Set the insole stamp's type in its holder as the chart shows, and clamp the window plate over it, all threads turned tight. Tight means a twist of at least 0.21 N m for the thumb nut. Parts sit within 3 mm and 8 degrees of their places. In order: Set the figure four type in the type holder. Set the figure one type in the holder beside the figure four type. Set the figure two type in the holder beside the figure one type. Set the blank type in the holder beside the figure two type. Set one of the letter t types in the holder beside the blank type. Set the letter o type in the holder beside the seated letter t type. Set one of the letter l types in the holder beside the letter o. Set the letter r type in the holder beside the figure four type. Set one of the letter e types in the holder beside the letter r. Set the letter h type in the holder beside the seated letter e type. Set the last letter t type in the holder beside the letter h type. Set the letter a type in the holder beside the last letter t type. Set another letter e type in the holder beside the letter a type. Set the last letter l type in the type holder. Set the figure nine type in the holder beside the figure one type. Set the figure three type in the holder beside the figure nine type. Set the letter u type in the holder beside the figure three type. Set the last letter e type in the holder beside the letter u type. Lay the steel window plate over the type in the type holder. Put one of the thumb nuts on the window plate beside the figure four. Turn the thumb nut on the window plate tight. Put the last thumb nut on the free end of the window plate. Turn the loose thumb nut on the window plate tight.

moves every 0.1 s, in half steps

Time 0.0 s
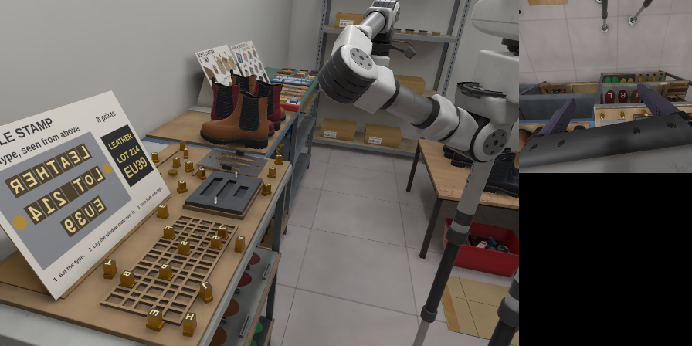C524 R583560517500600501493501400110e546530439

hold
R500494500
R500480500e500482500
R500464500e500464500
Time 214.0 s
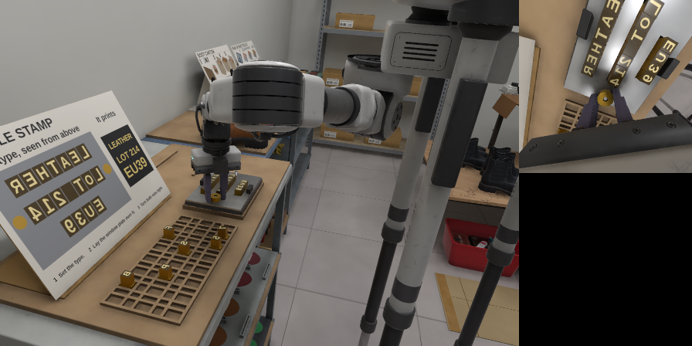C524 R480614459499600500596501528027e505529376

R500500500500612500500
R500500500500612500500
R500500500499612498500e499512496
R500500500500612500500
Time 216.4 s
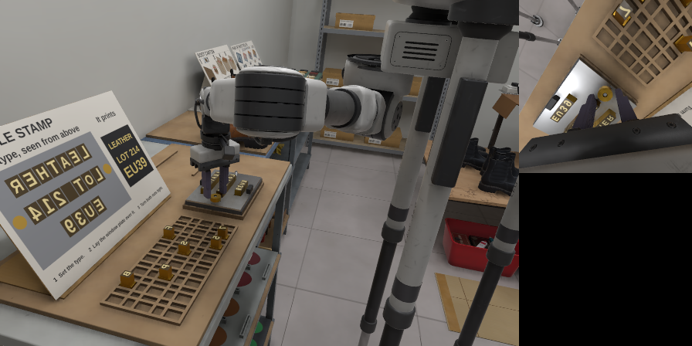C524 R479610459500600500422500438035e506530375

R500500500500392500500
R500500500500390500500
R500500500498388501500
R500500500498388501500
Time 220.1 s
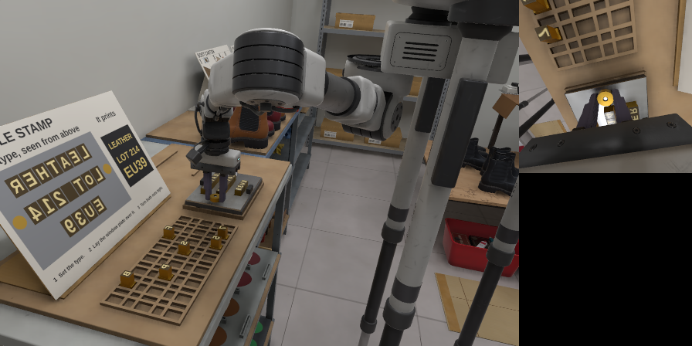C524 R480614459500600500403500526026e505520379

R500500500500610500500
R500500500502610499500
R500500500502610499500
R500500500500612500500
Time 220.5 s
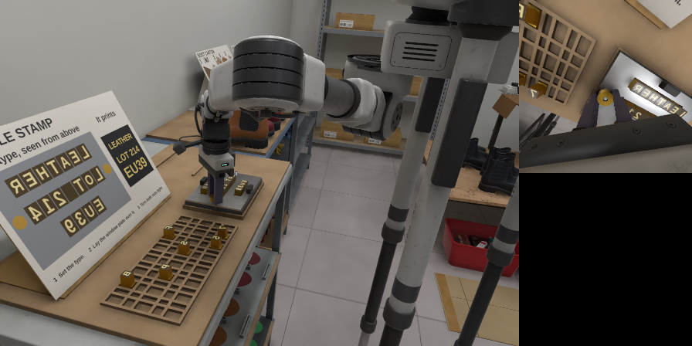C524 R480614459500600500452500588026e505522378

R500500500500612500500
R500500500502612499500
R500500500502612499500
R500500500502612499500
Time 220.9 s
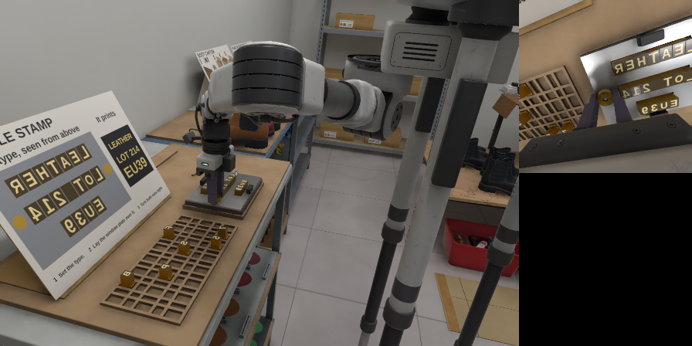C524 R480614459500600500534501594025e505524378

R500500500502610499500
R500500500502610499500
R500500500502612499500
R500500500502612499500
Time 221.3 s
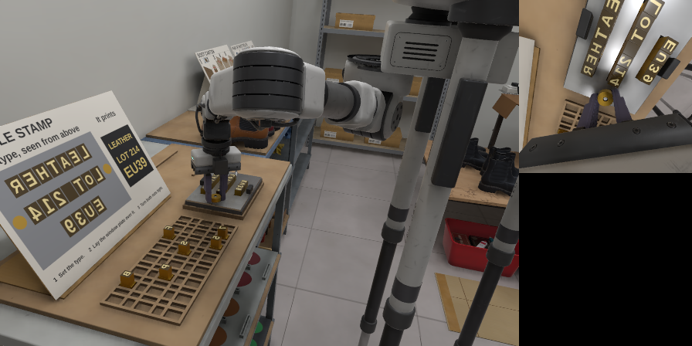C524 R480614459499600500592501538025e505525377

R500500500499612498500
R500500500500612500500e499512498
R500500500500610500500
R500500500500610500500
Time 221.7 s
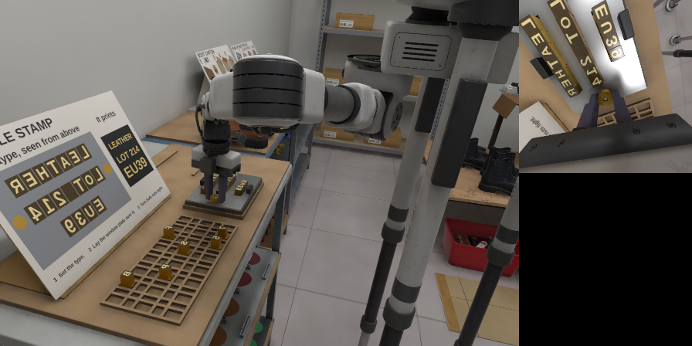C524 R480614459499600500585501448025e505527376

R500500500500612500500
R500500500499612498500
R500500500499612498500
R500500500500612500500
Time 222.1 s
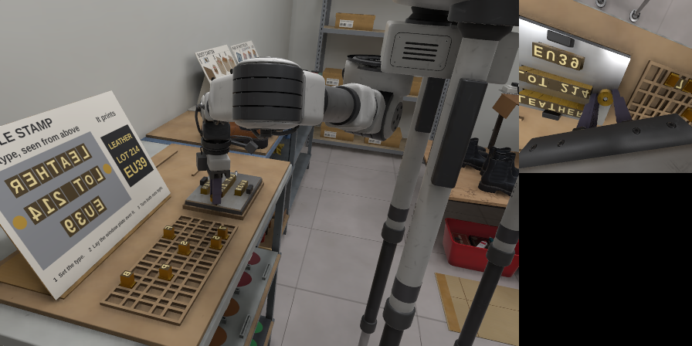C524 R480614459500600500518500402025e505528376

R500500500500612500500
R500500500500612500500
R500500500500610500500
R500500500500606500500
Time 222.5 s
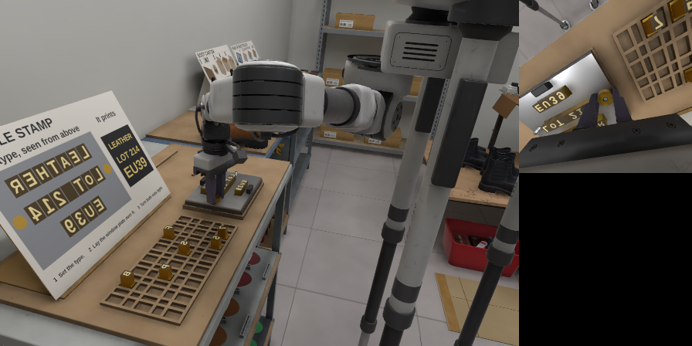C524 R480614459500600500439500421025e505529376

R500500500500588500500e499512498
R500500500500564500510
R500500500499534498506
R500500500499512498500
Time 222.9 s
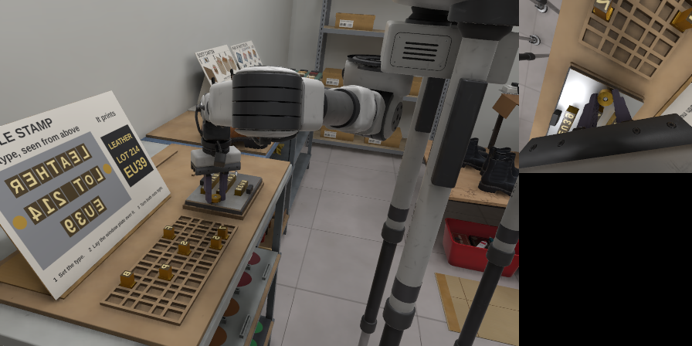C524 R480614459500600500409500459029e505530376

hold
hold
hold
hold
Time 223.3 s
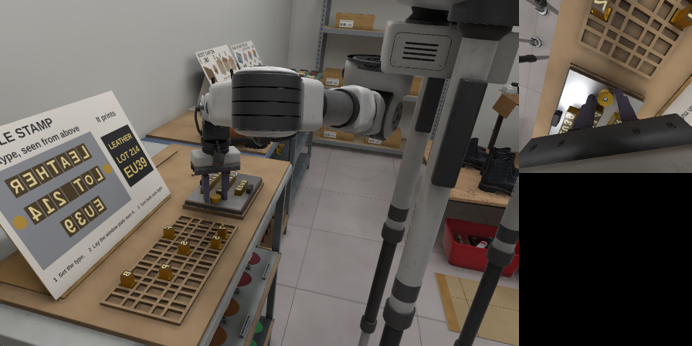C524 R480614459500600500408500460031e505530376

hold
R500498500
R500486500
R500476500500496500504
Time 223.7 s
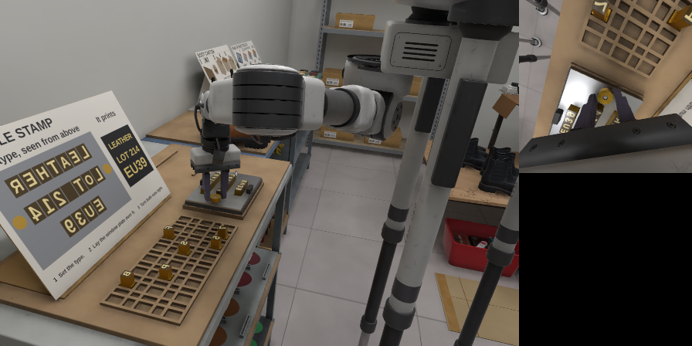C524 R479612459500600500409500460031e505530376

R500482500500478500500
R500494500500454500500
R500498500500424500500
R500500500500402500500
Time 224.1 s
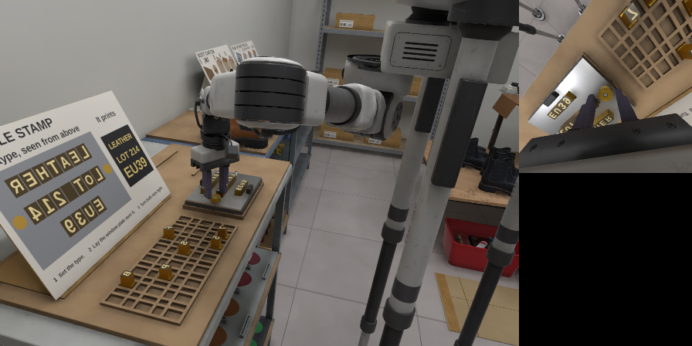C524 R480610459500600500434500425035e506528376

R500500500500392500500
R500500500500390500500
R500500500500390500500
R500500500498392501500
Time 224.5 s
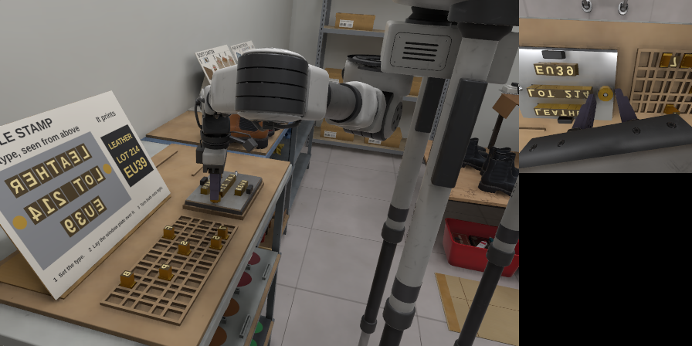C524 R480610459500600500510500401035e506525376

R500500500498392501500
R500500500500390500500
R500500500500390500500
R500500500500392500500
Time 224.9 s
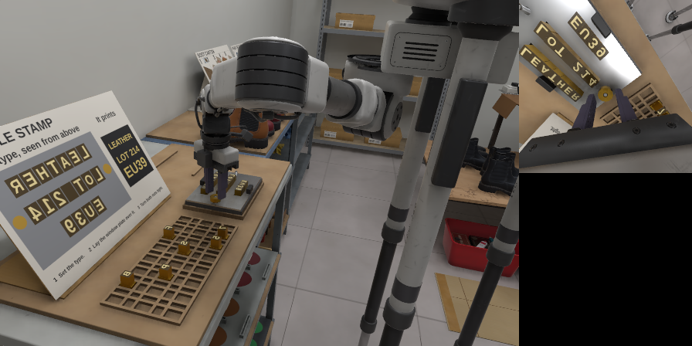C524 R480611459500600500580500440035e506522377

R500500500500392500500
R500500500500390500500e500498500
R500500500500390500500e500522492
R500500500500390500500e500522492
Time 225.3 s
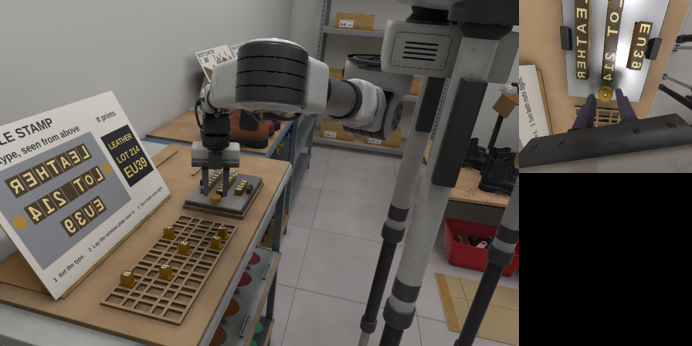C524 R480611459500600500598500517035e506523377

R500500500498390501500
R500500500498392501500
R500500500500392500500
R500500500500390500500
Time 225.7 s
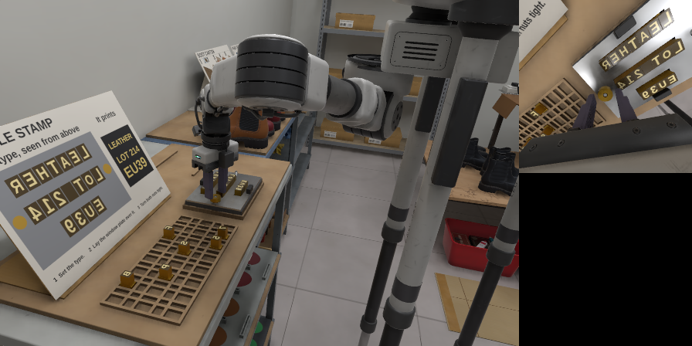C524 R480611459500600500563500578035e506521378

R499500498498390501500
R500502500498392501500e499522490
R501508502500392500500e497538488
R500514500500394500500e497520495
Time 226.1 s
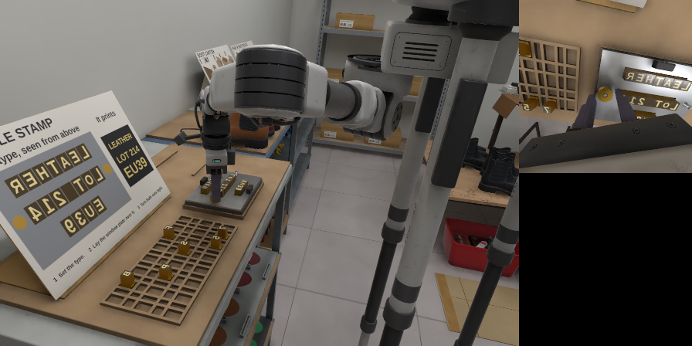C524 R480611459500600500486500599035e506524377

R499516498498412501500
R498522499498436501480
R493524498498466501500
hold
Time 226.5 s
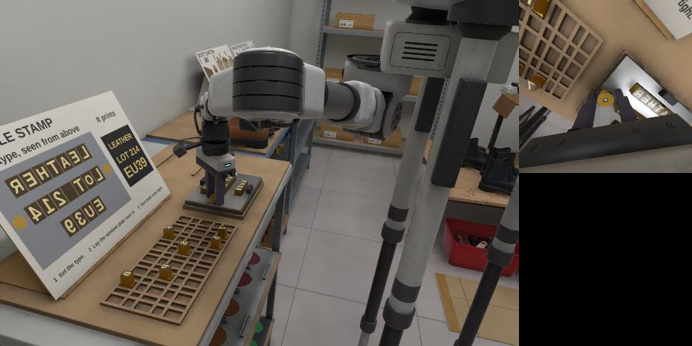C524 R479615458500600500441500581034e505525377

R502498501498498501500
R502496501
hold
hold
hold
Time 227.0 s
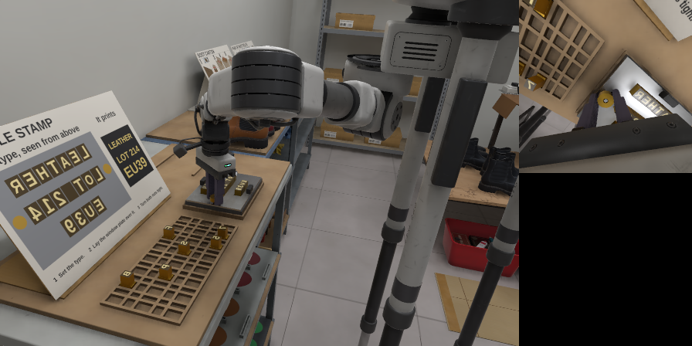C524 R479615458500600500440500580026e505525377

R502496501502522499500
R502496501502544499500
R502496501500568500500
R502496501500586500500
